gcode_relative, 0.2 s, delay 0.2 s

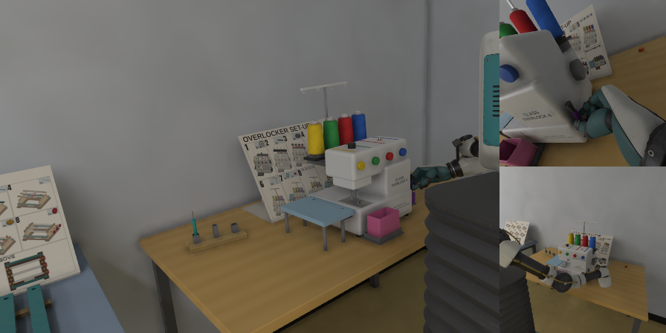R 599 -239 819, -7 89 -46, 100 9 2, 2, tips 15 33 125, 16 58 127, 6 44 67, -10 42 59, -21 41 54. Base. Camera -447 677 1277, 93 -28 -25, -31 -94 -10

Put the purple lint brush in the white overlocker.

G91 G1 X0.0 Y0.0 Z0.0 A0.0 B0.0 C0.0 S14.3
M100 (thumb) -0.1 -1.2 -0.2
M100 (index) -0.4 4.0 -1.4
M100 (middle) 0.1 -1.0 3.6
M100 (ring) 0.1 -1.8 2.8
M100 (little) -0.4 -1.0 4.0
